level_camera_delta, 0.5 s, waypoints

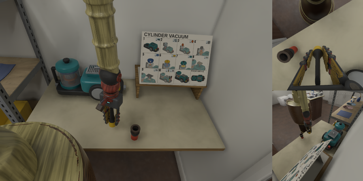R -71 620 480, 0 100 0, -92 1 40, 36. Camera 703, 5 65 76, 100 -8 0

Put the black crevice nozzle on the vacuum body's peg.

R502430649499570500464
